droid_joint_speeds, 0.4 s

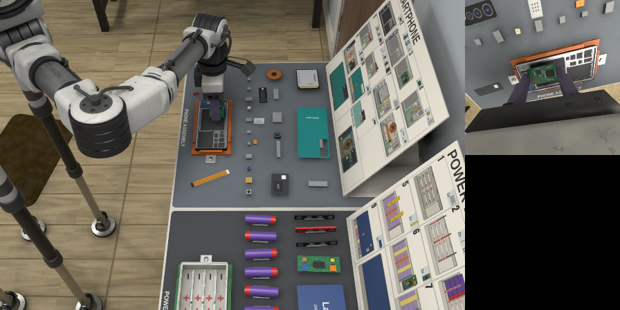R joints 57 97 -97 125 90 -84 69, 632 19 39, 0 -7 -100, -1 -100 7, 54. Torso joints 602. Base. Camera 705 -830 936, -3 61 -79, 100 0 -4

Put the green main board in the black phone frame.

[0.45, 0.07, -0.05, 0.17, -0.06, 0.02, -0.24, 0.53, 0.002, 0.000, 0.000, 0.000]
